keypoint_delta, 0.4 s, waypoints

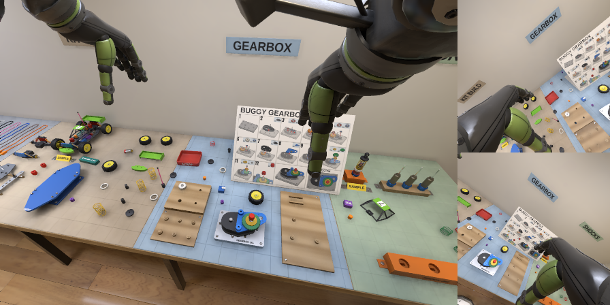R 119 176 233, 0 100 -1, 21 1 98, 96, tips 15 -12 123, 21 106 124, 4 106 125, -13 107 122, -28 104 102. L -214 167 406, 0 100 0, -21 0 -98, 96, tips 15 12 123, 21 -106 124, 4 -106 125, -13 -107 122, -28 -104 102. Base. Camera 624, 0 65 76, 100 0 0

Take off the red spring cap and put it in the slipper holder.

R500498495500501502500499502 L500498496500500500500500500 B506499520
